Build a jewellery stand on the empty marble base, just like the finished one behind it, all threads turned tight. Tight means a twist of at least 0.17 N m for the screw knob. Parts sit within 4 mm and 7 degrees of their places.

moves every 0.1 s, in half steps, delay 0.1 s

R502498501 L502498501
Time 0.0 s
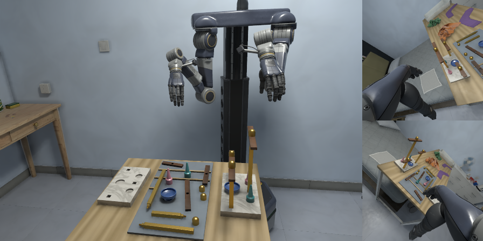C520 R494586562500600500504500400096t515488623i521606624m504606625r487607622l472604602e530594613 L581567501500600500496500600096t515512623i521394624m504394625r487393622l472396602e613571571

L502494501
L503488503
L501484504
L501482502
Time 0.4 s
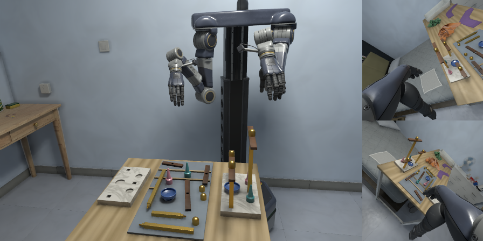C520 R495586562500600500504500400096t515488623i521606624m504606625r487607622l472604602e530594613 L581566501500600500496500600096t515512623i521394624m504394625r487393622l472396602e612571570

L502488501
L503494503
hold
hold
hold
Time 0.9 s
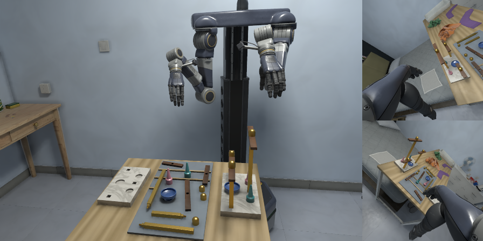C520 R495586562500600500504500400096t515488623i521606624m504606625r487607622l472604602e530594613 L581564501500600500496500600096t515512623i521394624m504394625r487393622l472396602e612569569

hold
hold
L503498503
hold
L503498503
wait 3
L504498501
L510496499499500502500
L517492495497498503500e513500494
L523488492497498503500e522498488
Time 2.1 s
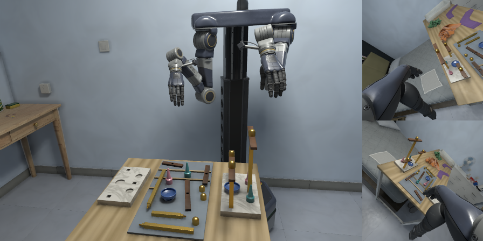C520 R494586562500600500504500400096t515488623i521606624m504606625r487607622l472604602e530594613 L582563501500600500496500600096t515512623i521394624m504394625r487393622l472396602e612569569

L530484488495498505500e527496486
L538482487495496505500e532498487
L544482488493496506500e537498485
L550478486493496506500e546498485
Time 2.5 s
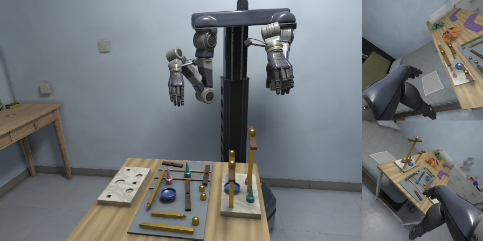C520 R495586562500600500504500400096t515488623i521606624m504606625r487607622l472604602e530594613 L588560498496600497493503600096t515512623i521394624m504394625r487393622l472396602e618569566

L556476486493496506500e552496486
L563476487491496507500e559496488
L568476492491496507500e564498491
L571476495491496507500e569496493
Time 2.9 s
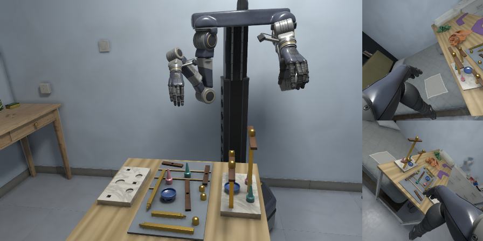C520 R495586562500600500504500400096t515488623i521606624m504606625r487607622l472604602e530594613 L600555494492599491490509599096t515512623i521394624m504394625r487393622l472396602e629568563

L574476498491496507500e574494498
L576478504493496504500e578494503
L576482512493496504500e582494511
L578486518495498504500e584494518
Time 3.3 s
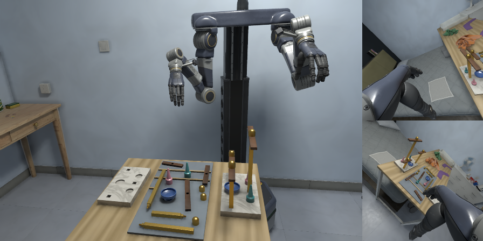C520 R495586562500600500504500400096t515488623i521606624m504606625r487607622l472604602e530594613 L618550493488598484486515598096t515512623i521394624m504394625r487393622l472396602e650567564

L577488524496498501500e584494525
L576490529496498499500e581492531
L576494535496502495500e582492540
L576498541497504490500e579492547
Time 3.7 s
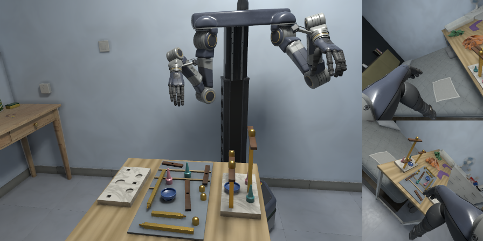C520 R495586562500600500504500400096t515488623i521606624m504606625r487607622l472604602e530594613 L635548498488597480485519597096t515512623i521394624m504394625r487393622l472396602e669566571

L573500546499502490500e575490552
L568504550502502491500e570488557
L561510554504504491500e564490565
L555514557506504490500e558490569
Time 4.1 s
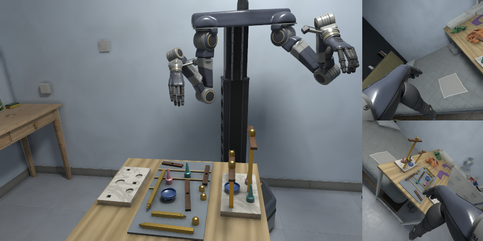C520 R495586562500600500504500400096t515488623i521606624m504606625r487607622l472604602e530594613 L649548506494598479488520597096t515512623i521394624m504394625r487393622l472396602e681564580

R499500502 L550516561506504492500e551490571
L542520563509502493500e543492571
L536522563509502495500e534490571
L529522560509502495500e530490571
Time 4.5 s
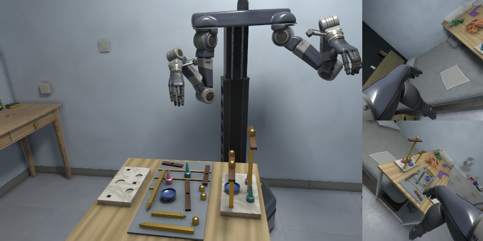C520 R495586562500600500504500400096t515488623i521606624m504606625r487607622l472604602e530594613 L661553520500599484492516598096t515512623i521394624m504394625r487393622l472396602e693562596

L525522560510504497500e523490568
L518522557510504499500e518490564
L513520555510502499500e512492559
L509518549508500500500e509492554
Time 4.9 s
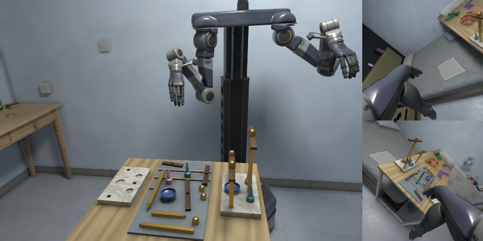C520 R495586562500600500504500400096t515488623i521606624m504606625r487607622l472604602e530594613 L667558533502600491494509599096t515512623i521394624m504394625r487393622l472396602e698561612

L508516543509500502500e505492548
L505514540509502502500e503494541
L503512534507502502500e501496535
L501510527e500496529
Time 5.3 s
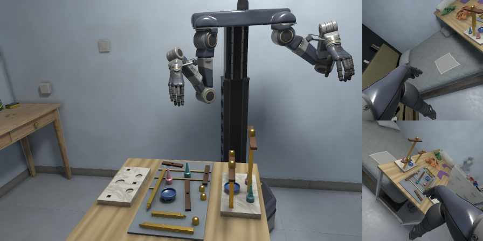C520 R495586562500600500504500400096t515488623i521606624m504606625r487607622l472604602e530594613 L669562543501600497495503600096t515512623i521394624m504394625r487393622l472396602e699559623

L500506521502500501500e498496521
L498504515e497496511
L498502509502500499500
hold
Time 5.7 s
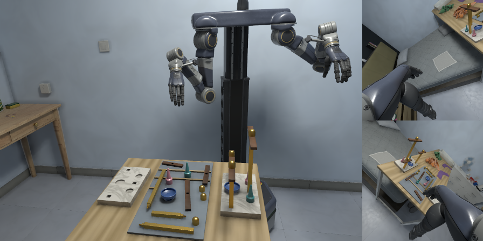C520 R495586562500600500504500400096t515488623i521606624m504606625r487607622l472604602e530594613 L669564548500600500496500600096t515512623i521394624m504394625r487393622l472396602e699559629

hold
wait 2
L499498502
L497498503
L496498501
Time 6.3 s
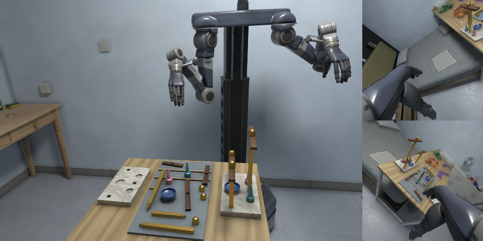C520 R495586562500600500504500400096t515488623i521606624m504606625r487607622l472604602e530594613 L669564548500600500495500600096t515512623i521394624m504394625r487393622l472396602e699559629

hold
L499498502
hold
B502498500
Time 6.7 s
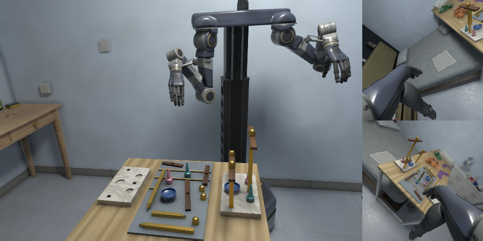C520 R495586562500600500504500400096t515488623i521606624m504606625r487607622l472604602e530594613 L669564548500600500496500600096t515512623i521394624m504394625r487393622l472396602e699558628

B510492500
B522484500
B533476500
B541470500
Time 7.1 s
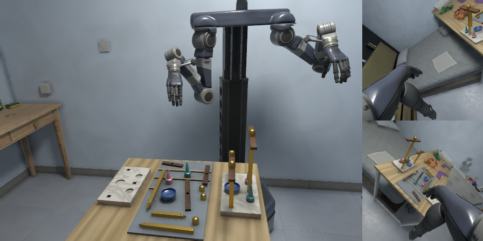C520 R491585557500600499504499400096t515488623i521606624m504606625r487607622l472604602e526594608 L665563543500600499495501600096t515512623i521394624m504394625r487393622l472396602e696558623

B546467500
B546466500
B542469500
B535474500
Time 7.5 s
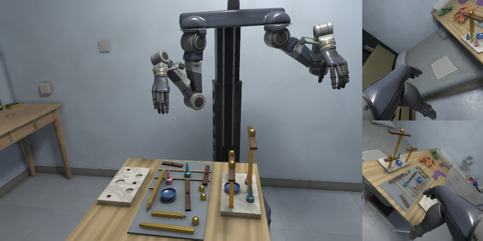C520 R474586532501600500504500400096t515488623i521606624m504606625r487607622l472604602e510594583 L648564517500600501496499600096t515512623i521394624m504394625r487393622l472396602e679558599

B525481500
B514490500
hold
hold
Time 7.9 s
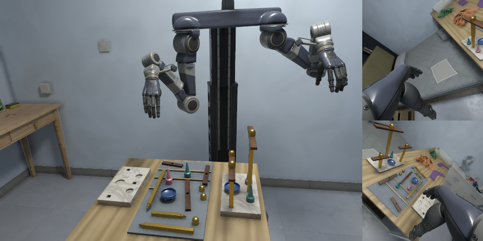C520 R469586525501600500504500400096t515488623i521606624m504606625r487607622l472604602e505594575 L643564510501600500496500600096t515512623i521394624m504394625r487393622l472396602e674559591

hold
hold
hold
hold
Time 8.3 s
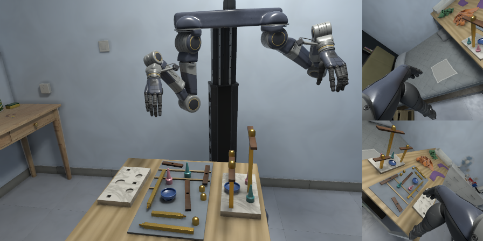C520 R470586526500600500504500400096t515488623i521606624m504606625r487607622l472604602e505594576 L644564511500600500495500600096t515512623i521394624m504394625r487393622l472396602e674558591

hold
hold
hold
hold
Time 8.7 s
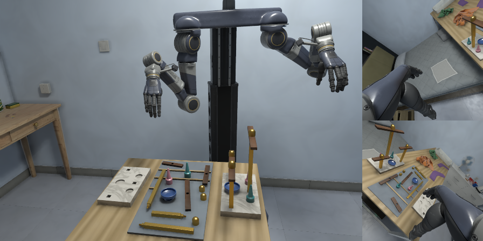C520 R470586525500600500504500400096t515488623i521606624m504606625r487607622l472604602e505594576 L644564511500600500496500600096t515512623i521394624m504394625r487393622l472396602e674558591

Ri501500500r500494501l500499500
Ri502500500m501500500r500467498l502482507
Rm502500500r502439474l505451500
Ri502500500m502500500r502446453l507438474
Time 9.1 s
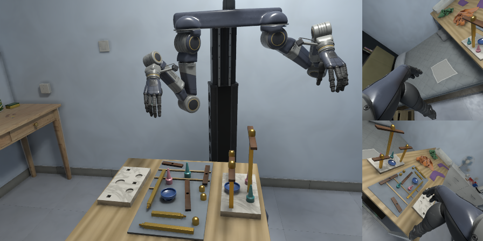C520 R470586525500600500504500400096t515488623i523605624m505606625r487583622l473592607e505594576 L644564510500600500496500600096t515512623i521394624m504394625r487393622l472396602e674558591

Rr504472453l505458452
Rl503486463
Rr500499492l500502483
Rr500499496l500501496
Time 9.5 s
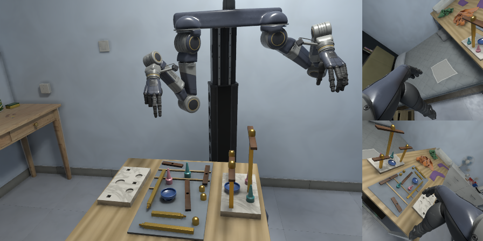C520 R470586525500600500504500400096t515488623i524605624m506606625r490540570l478539563e505594576 L644564511500600500495500600096t515512623i521394624m504394625r487393622l472396602e674558591

R501502498500498500500t500507501i500490501m500492500r500500496l501500496
R506508492500492500500t500512501i500485501m500488500
R514516484500484500500t500512501i500487500m500488500r500501498
R523526471500476500500t500512500i500489500m500488500
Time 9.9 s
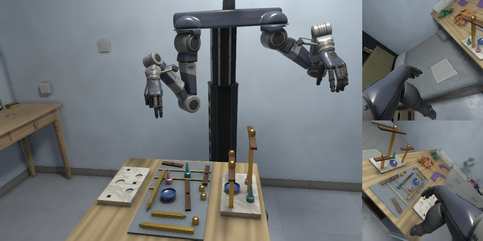C520 R471587524500600500508500400083t515497624i524593626m506597625r490540567l479539560e505594576 L644564511500600500496500600096t515512623i521394624m504394625r487393622l472396602e674558591

R529534461500468500500t500513500i500488500m500488500
R534538457500464500500t500513500i500488500m500488500
R535538455498464501500t500512500i500495500m500488500
R535538455498464499500t500504500i500496500m500495500
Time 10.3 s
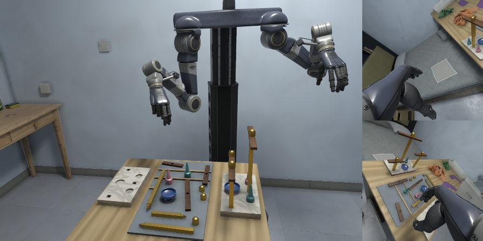C520 R478595514500600501533501406053t515512624i524578625m506582625r490540566l479539559e506594577 L644564511500600500496500600096t515512623i521394624m504394625r487393622l472396602e674558591

R535540455498462499500t500502500i500497500m500496500
R537540453498462501500t500499500i500499500m500499500
R537538453500462500500t500505499i500498499m500496499r500500499
R535538453500462500500t500501500i500499500m500499500r500501500
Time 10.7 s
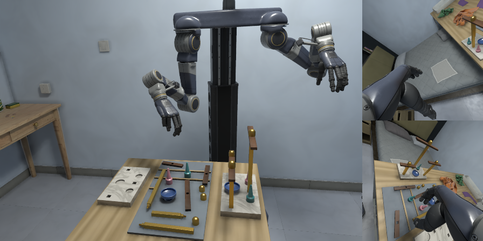C520 R486604503500600500559500419046t515516624i524576625m506576625r490540566l479539559e504594576 L644564511500600500496500600096t515512623i521394624m504394625r487393622l472396602e674558591

R535540453498462501500t500506500i500496500m500497500r500500499
R535540455498464499500t500500501i500500501m500501500r500500501
R536538457498464499500i500501500
R534536457498466501500t500498500
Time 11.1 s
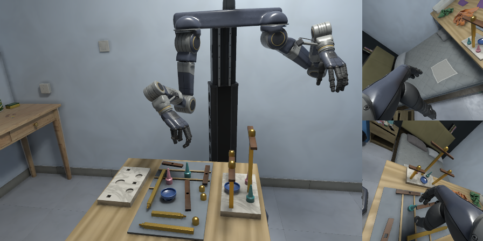C520 R495613493500600500580500439040t515519625i524574626m506575625r490540566l479539559e500593569 L644564511500600500496500600096t515512623i521394624m504394625r487393622l472396602e674558591

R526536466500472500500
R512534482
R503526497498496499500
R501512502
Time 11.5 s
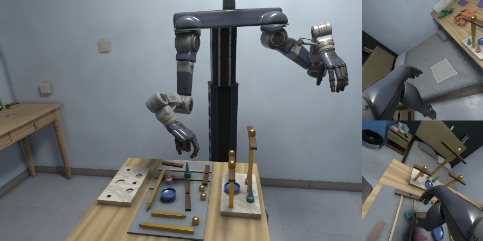C520 R499622486500600500589500454042t515518624i524575625m506576625r490540566l479539559e497592564 L644564510500600500496500600096t515512623i521394624m504394625r487393622l472396602e674558591

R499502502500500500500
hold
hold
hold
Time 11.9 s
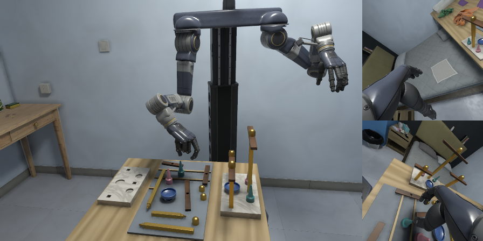C520 R499622486500600500589500454042t515518624i524575625m506576625r490540566l479539559e497592564 L644564511500600500495500600096t515512623i521394624m504394625r487393622l472396602e674558591

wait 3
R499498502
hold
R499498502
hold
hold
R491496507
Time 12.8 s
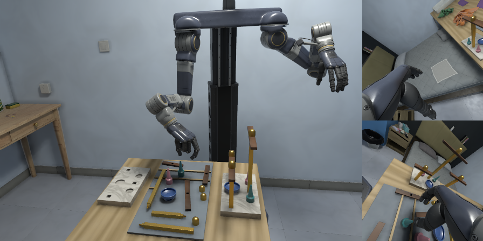C520 R499622486500600500589500454042t515518624i524575625m506576625r490540566l479539559e497592564 L644564511500600500496500600096t515512623i521394624m504394625r487393622l472396602e674558591

R482490511
R471488514
R463490516
R472502512
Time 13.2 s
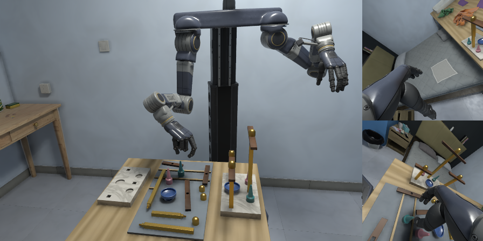C520 R496620488500600500589500454042t515518624i524575625m506576625r490540566l479539559e496592564 L644564511500600500496500600096t515512623i521394624m504394625r487393622l472396602e674558591

R489512505
R497510503
R499504502
hold
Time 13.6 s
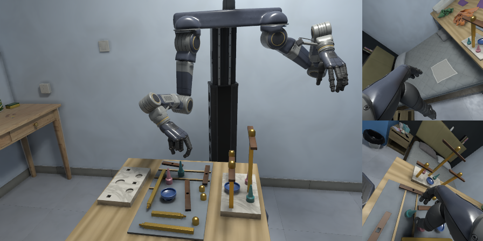C520 R492622490500600500589500454042t515518624i524575625m506576625r490540566l479539559e496592564 L644564511500600500496500600096t515512623i521394624m504394625r487393622l472396602e674558591

hold
hold
R501512502
R501530502
R501552502
